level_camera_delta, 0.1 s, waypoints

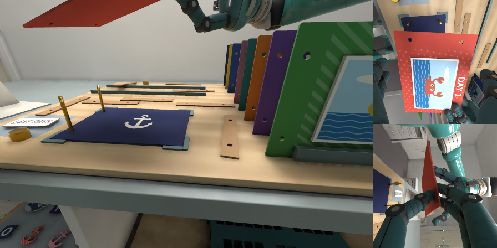R -5 -80 266, -82 1 -58, -1 -100 0, 0, tips 0 -8 145, 12 7 146, -12 4 146. L -115 -67 243, 27 96 8, 20 -13 97, 126, tips 0 82 141, 12 -80 143, -12 -80 143. Base. Head 13 25. Camera 897, 0 42 91, 100 0 0

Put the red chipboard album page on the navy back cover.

R501500501500500500500t500523486i500479489m500482490 L502510501500500502500t500500500i500500500m500500500 B500500500 E501499
